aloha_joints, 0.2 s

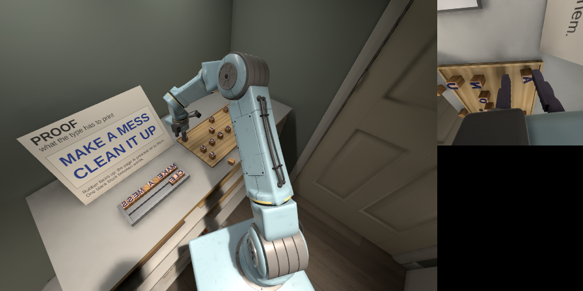R joints 6 43 32 94 -40 60 -111, 585 140 75, -4 4 -100, 78 62 -1, 34. Torso joints 461. Head -18 49. Camera 14 160 646, 63 -21 -75, -31 -95 0
[0.112, 0.757, 0.555, 1.639, -0.697, 1.054, -1.938, 0.47, 0.461, -0.320, 0.851]

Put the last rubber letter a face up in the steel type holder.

[0.160, 0.831, 0.586, 1.515, -0.683, 1.153, -2.091, 0.47, 0.461, -0.319, 0.851]
